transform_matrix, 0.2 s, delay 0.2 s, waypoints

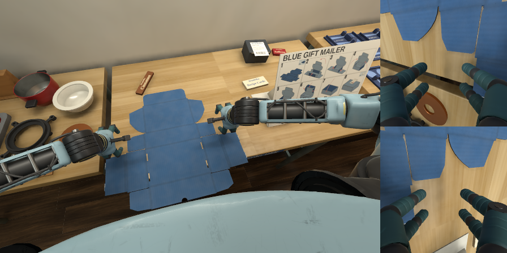R 435 -227 61, 47 0 -88, 88 0 47, 51, tips 18 -34 131, 19 33 131, -19 33 131, -19 -34 131. L 434 215 59, 47 0 -88, -88 0 -47, 52, tips 18 35 131, 19 -33 131, -19 -33 131, -19 35 131. Base. Head -13 60. Camera 117 -15 632, 48 -11 -87, -22 -97 0
right matrix: 0.003 0.884 0.468 0.435 1.000 -0.003 -0.002 -0.227 -0.001 0.468 -0.884 0.061; gripper: 0.051; thumb: 0.018 -0.034 0.131; index: 0.019 0.033 0.131; middle: -0.019 0.033 0.131; ring: -0.019 -0.034 0.131
left matrix: -0.002 -0.882 0.470 0.434 -1.000 0.004 0.003 0.215 -0.004 -0.470 -0.882 0.059; gripper: 0.052; thumb: 0.018 0.035 0.131; index: 0.019 -0.033 0.131; middle: -0.019 -0.033 0.131; ring: -0.019 0.035 0.131
base: 0.000 0.000 0.000
head: -0.224 1.055

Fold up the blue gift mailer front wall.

right matrix: 0.008 0.882 0.470 0.436 1.000 -0.007 -0.004 -0.227 0.000 0.470 -0.882 0.062; gripper: 0.049; thumb: 0.019 -0.033 0.131; ring: -0.019 -0.033 0.131
left matrix: -0.002 -0.882 0.471 0.434 -1.000 0.005 0.004 0.215 -0.006 -0.471 -0.882 0.061; gripper: 0.050; thumb: 0.019 0.034 0.131; ring: -0.019 0.033 0.131
head: -0.220 1.055
